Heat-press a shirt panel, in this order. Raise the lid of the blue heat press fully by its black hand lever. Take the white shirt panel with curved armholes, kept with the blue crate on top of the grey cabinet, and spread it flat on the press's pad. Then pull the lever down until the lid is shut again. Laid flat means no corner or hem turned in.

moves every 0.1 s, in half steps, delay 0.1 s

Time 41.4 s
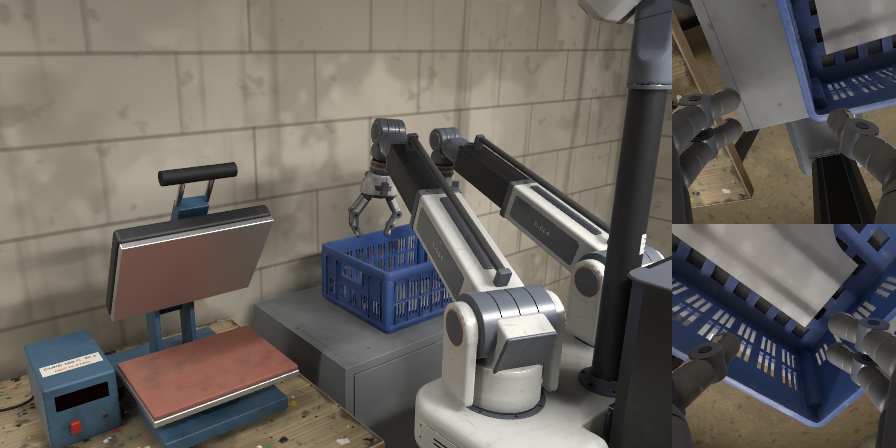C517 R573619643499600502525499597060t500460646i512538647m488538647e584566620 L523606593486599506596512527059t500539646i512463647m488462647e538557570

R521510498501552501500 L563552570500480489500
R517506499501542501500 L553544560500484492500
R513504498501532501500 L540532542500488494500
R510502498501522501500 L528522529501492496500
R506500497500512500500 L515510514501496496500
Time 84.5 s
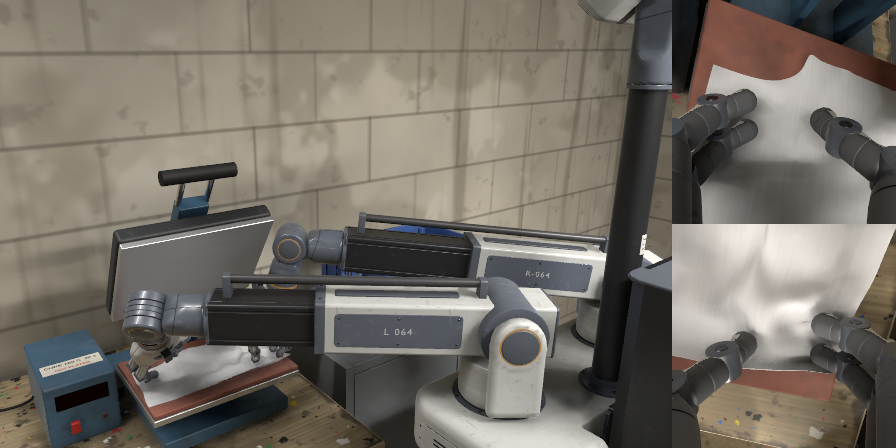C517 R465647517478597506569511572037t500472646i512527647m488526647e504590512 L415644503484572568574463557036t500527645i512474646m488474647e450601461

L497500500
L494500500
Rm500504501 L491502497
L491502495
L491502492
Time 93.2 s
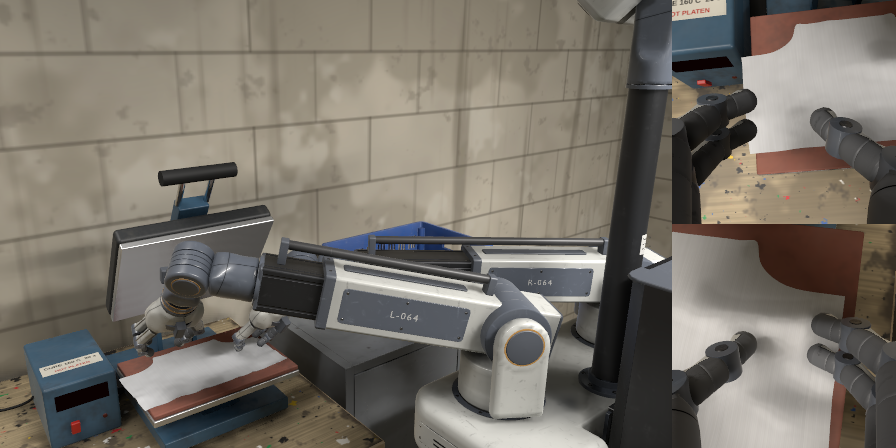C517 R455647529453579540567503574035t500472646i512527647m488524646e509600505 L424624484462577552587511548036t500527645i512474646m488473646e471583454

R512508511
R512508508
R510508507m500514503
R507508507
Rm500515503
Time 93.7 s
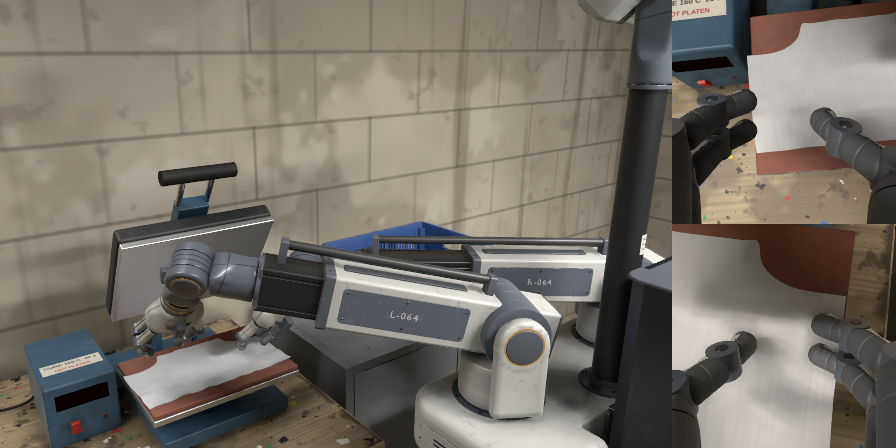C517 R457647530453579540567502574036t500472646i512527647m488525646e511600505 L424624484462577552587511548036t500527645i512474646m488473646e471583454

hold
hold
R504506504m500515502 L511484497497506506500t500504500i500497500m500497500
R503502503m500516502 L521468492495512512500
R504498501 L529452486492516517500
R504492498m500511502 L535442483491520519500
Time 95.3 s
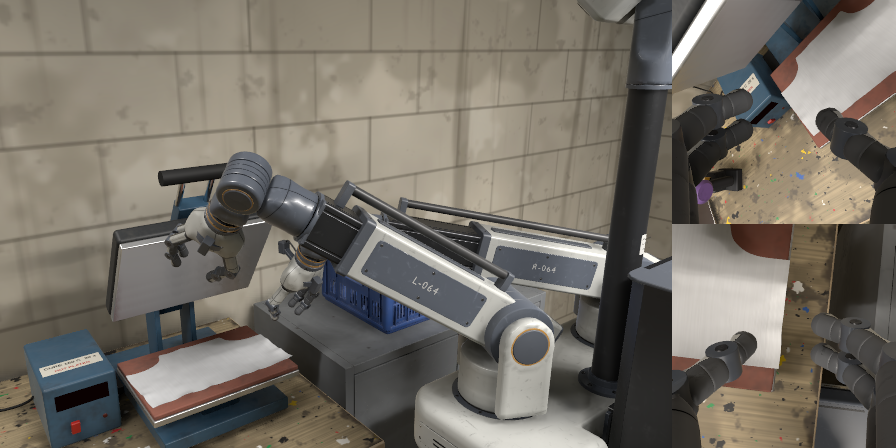C517 R477627526467587538571496570037t500472646i512527647m488526647e520580503 L443584478454569557580559493043t500531645i512471646m488471646e491556447

R579472521490506485500 L523422513488526524500
R579478530490504485500 L520422513488526524500
R578484540488502486500 L520422513488528524500
R574490541487500488500 L522420515490528526500
R565494539487500491500 L518422522490528526500
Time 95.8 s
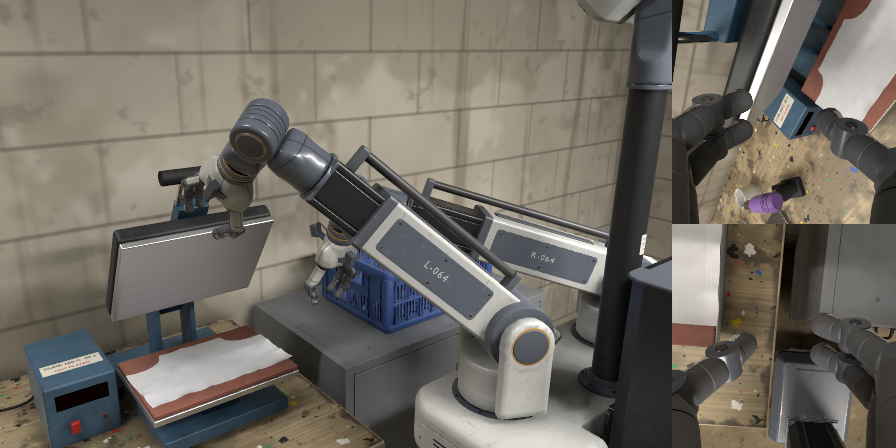C517 R497622532480593529572494569037t500472646i512527647m488526647e532572512 L448564482454565560561573468043t500531645i512471646m488471646e495542448

R555496532491500492500 L511426532488526524500
R539496526494500495500 L491436554489522520500
R527498517496500496500 L472452577492518517500
R513498509 L458484589495512512500
L453514585499508507500
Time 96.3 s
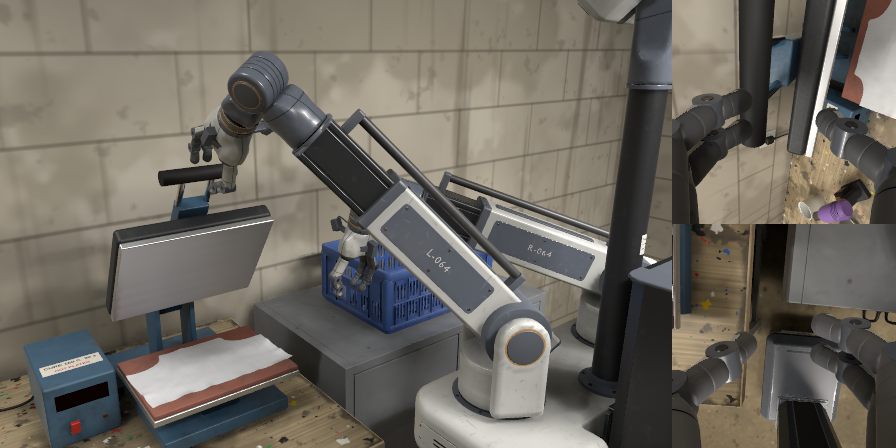C517 R508621539485596523572495569037t500472646i512527647m488526647e541570521 L446548495454562564538578451043t500531645i512471646m488471646e492528455

L459534571
L466538554
L477532536
L487522523
R503498500 L495510512
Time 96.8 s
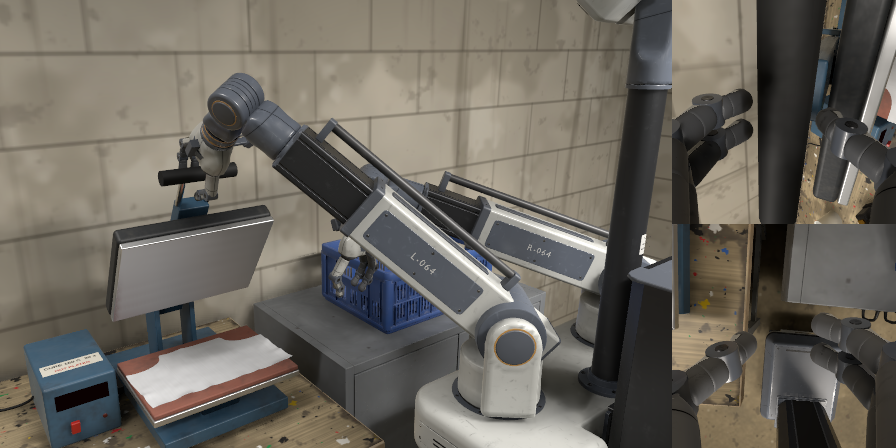C517 R508621539485596523572495569037t500472646i512527647m488526647e541570522 L436556510455561565536579450043t500531645i512471646m488471646e483534468

hold
hold
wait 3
L503498497
hold
hold
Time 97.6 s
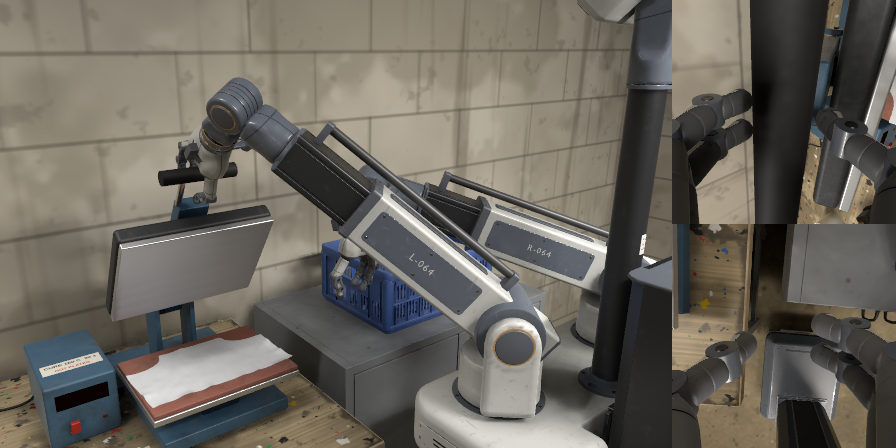C517 R508621539485596523572495569037t500472646i512527647m488526647e541570522 L436557511454561565536579450043t500531645i512471646m488471646e483536469

hold
Lt500495500i500505500m500505500
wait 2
Lt500495500i500505500m500505500
Lt500496500i500505500m500505500
Lt500496500i500505500
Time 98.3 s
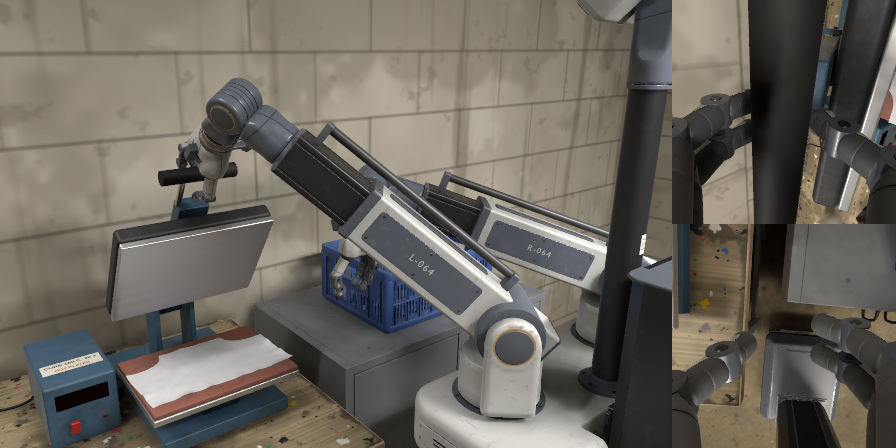C517 R508621539485596523572495569037t500472646i512527647m488526647e541570522 L436557511454561565536579450033t500526645i512476646m488476646e483536469

Lt500496500i500505500m500505500
Lt500496500i500505500m500505500
Lt500496500i500505500
Lt500496500i500505500m500505500
Lt500496500i500505500m500505500
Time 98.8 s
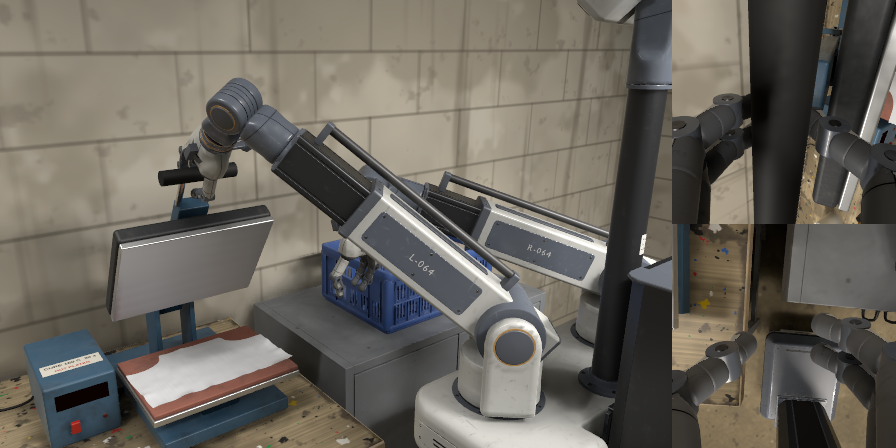C517 R508621539485596523572495569037t500472646i512527647m488526647e541570522 L436557511454561565536579450018t500519645i512484646m488483646e483536469

Lt500496500i500505500m500505500
Lt500496500i500505500m500505500
Lt500496500i500505500m500505500
Lt500496500i500505500m500505500
Lt500496500i500505500m500505500
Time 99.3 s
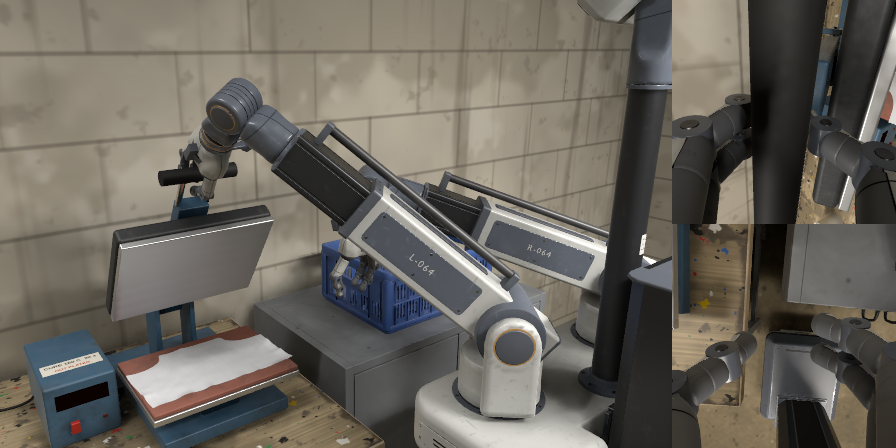C517 R508621539485596523572495569037t500472646i512527647m488526647e541570522 L436557511454561565536579450006t500513645i512491647m488490647e483536469

Lt500496500i500505500m500505500
Lt500496500m500504500
L507502496497500500500t500496500i500502500
L512510487494500497500t500499499i500502499
L519522477491500495500t500495498i500505498m500505498
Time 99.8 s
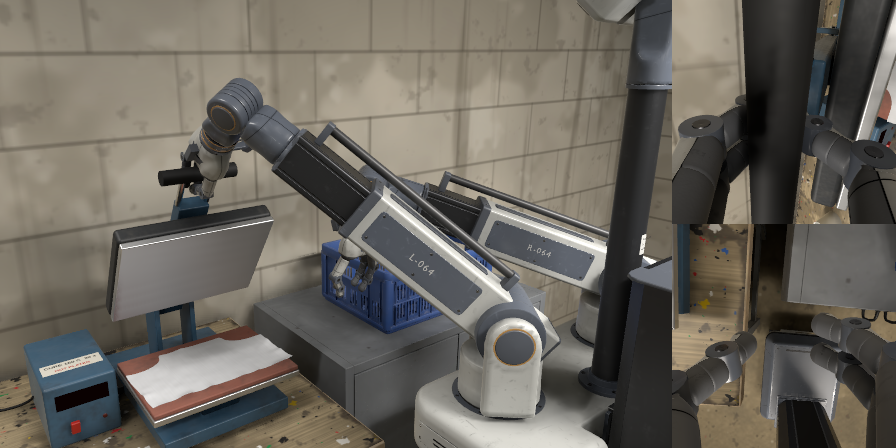C517 R508621539485596523572495569037t500472646i512527647m488526647e541570522 L436558510454562564536578449000t500507645i512495647m488495647e483536469

L527532465488500492500t500490495i500510496m500509496
L534542455485500489500t500487493i500512494m500512494
L539554446484500488500t500491495i500509496m500509496
L542564443481500485500t500498499i500502499m500503499
L543570442478500485500t500499500i500502499m500502499
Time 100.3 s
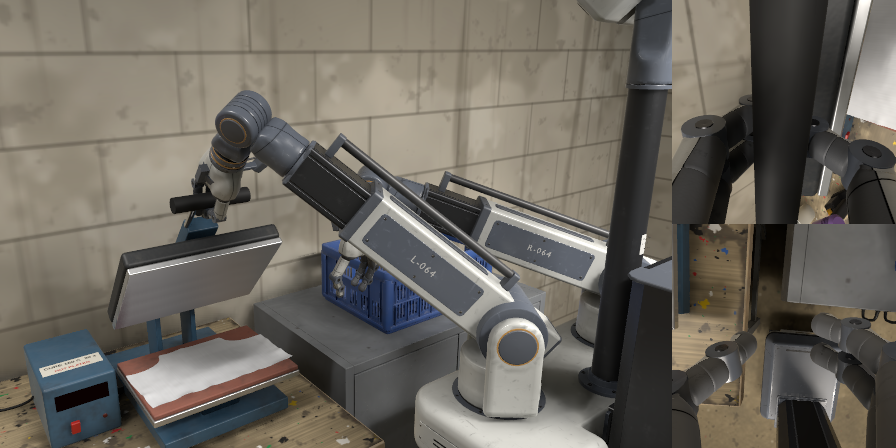C517 R508621539485596523572495569037t500472646i512527647m488526647e541570522 L444570499460573556542569441000t500504643i512499646m488498646e487540465

L542574446478500485500t500493497i500506497m500506497
L541576448478500485500t500490495i500508496m500508496
L538578451477500484500t500495498i500504498m500504498
L534580455477500484500i500503499m500503499
L531584458477500484500
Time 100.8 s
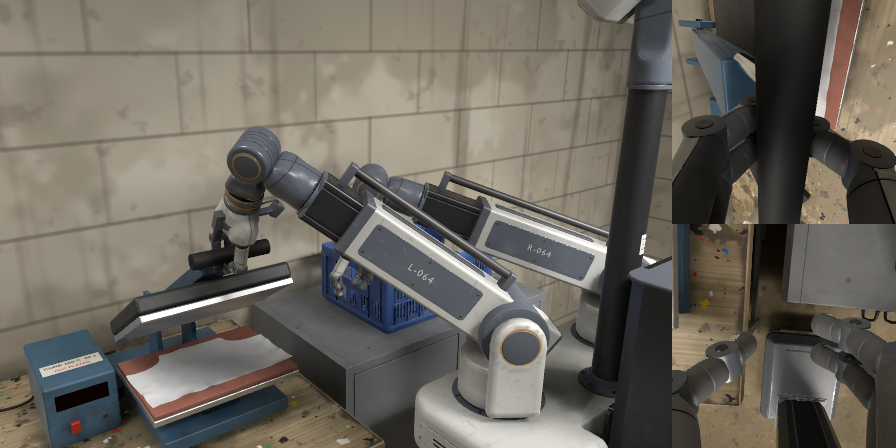C517 R508621539485596523572495569037t500472646i512527647m488526647e541570522 L454591485471587541550550429000t500506644i512499645m488498645e492551460

L530586462477500484500
L527588465477498484500t500494497i500505498m500505498
L523590469477498484500t500492496i500506497m500506497
L519594474475500482500t500491496i500507497m500507497
L516594480474500481500t500490495i500508496m500508496
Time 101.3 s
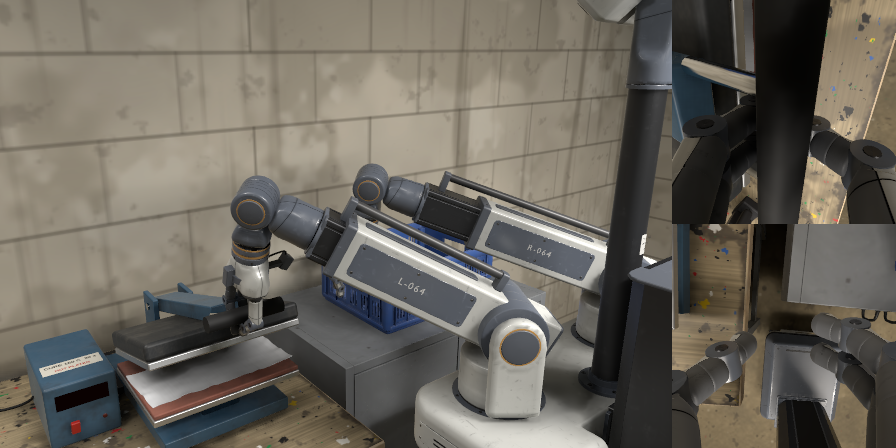C517 R508621539485596523572495569037t500472646i512527647m488526647e541570522 L460613476482595524555530422000t500506644i512499646m488498646e493566461

L514590483475500482500t500489494i500509496m500508496
L511582488478500485500t500488494m500509496
L507568493483500486500
L504554496485500489500
L501538499490500493500i500509496
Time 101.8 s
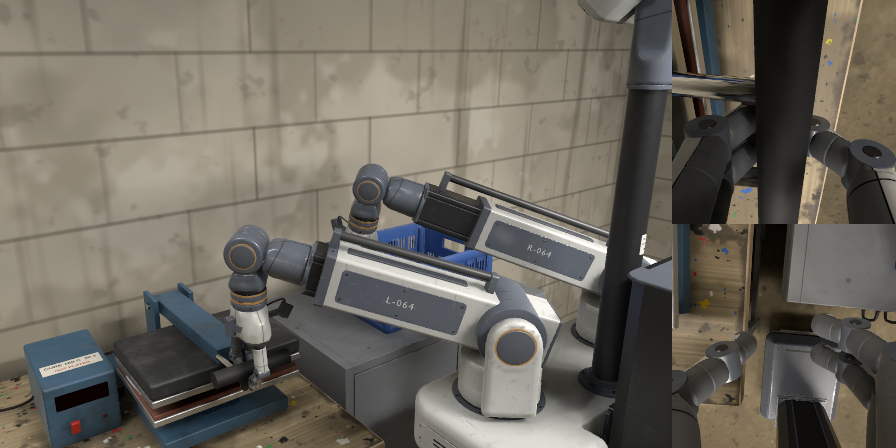C517 R508621539485596523572495569037t500472646i512527647m488526647e541570522 L463638472498600504558504418000t500506644i512500646m488500645e489582467

L501518501t500487493i500509495
L501508501
Lt500488494i500509495
Lt500494498i500503498m500504498
Lt500492496i500504497m500505497
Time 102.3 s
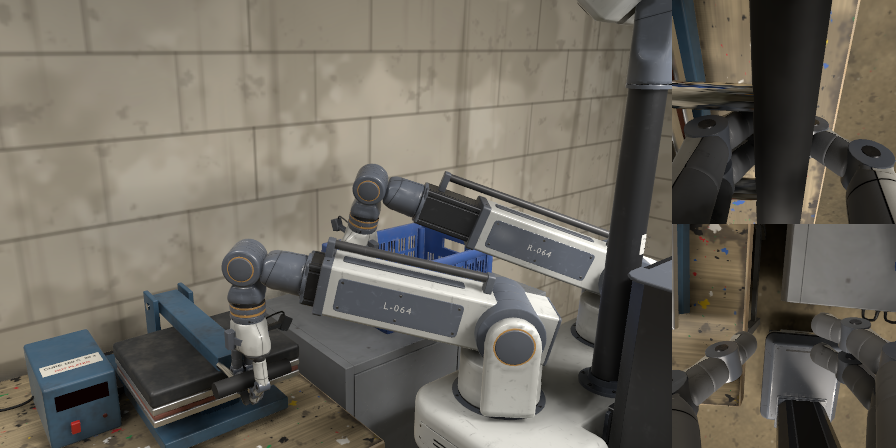C517 R508621539485596523572495569037t500472646i512527647m488526647e541570522 L464643472499600500558501418000t500504644i512500645m488500645e488587469

Li500505497
Lt500490495i500507496m500507496
Lt500494497i500504498m500504498
Lt500507500i500491500m500491500
Lt500521502i500482501m500482501
Lt500523502i500478501m500478501
Lt500520501i500478501m500476501
Lm500478500
Lt500505500m500482499
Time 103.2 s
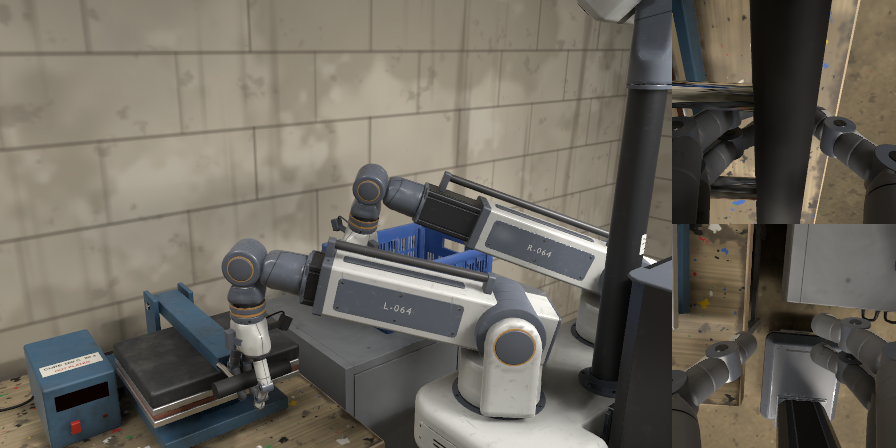C517 R508621539485596523572495569037t500472646i512527647m488526647e541570522 L464643472499600501558501418029t500525646i512479646m488479646e488587469

Lm500488499
L500492500
L500480500m500498500
L501464499m500501500
L501450499m500504501
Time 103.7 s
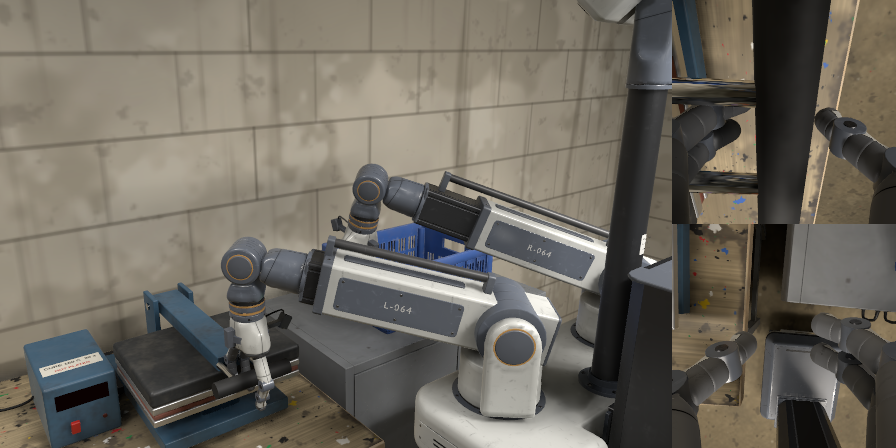C517 R508621539485596523572495569037t500472646i512527647m488526647e541570522 L463641472499600501558501418047t500530646i512471646m488462646e488586469

L501436499m500505501
L503428500501498501500m500506501
L503424500507498504500m500506500
L503428500510500507500
L501438499510500507500m500503500
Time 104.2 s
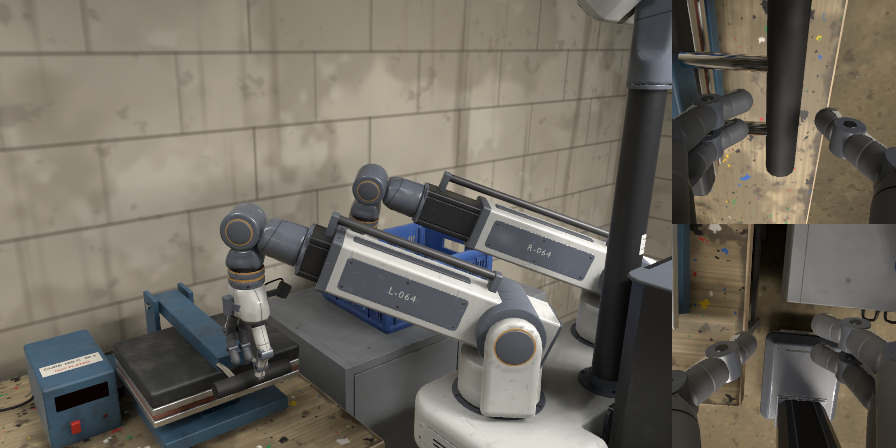C517 R508621539485596523572495569037t500472646i512527647m488526647e541570522 L464626471498600503558503419044t500530646i512471646m488468647e488574468

L503450500509500505500
L503466500
L503482500501500501500
hold
hold
